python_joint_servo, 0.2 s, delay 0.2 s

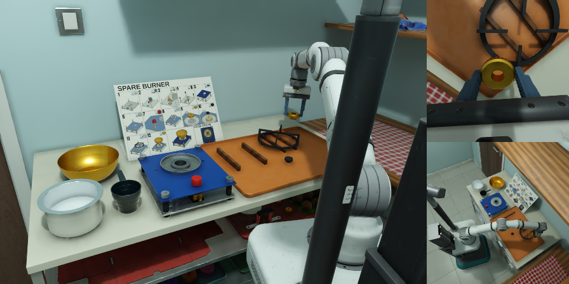R joints 14 53 52 0 75 10, 749 -170 132, 0 0 -100, 41 91 0, 55. Torso joints 435. Base. Camera -451 436 585, 89 -18 -42, -19 -98 3
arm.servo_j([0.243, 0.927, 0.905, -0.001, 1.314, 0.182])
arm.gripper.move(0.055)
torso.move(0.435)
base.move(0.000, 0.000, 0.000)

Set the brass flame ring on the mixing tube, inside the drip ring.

arm.servo_j([0.107, 0.739, 1.265, -0.007, 1.148, 0.196])
arm.gripper.move(0.048)
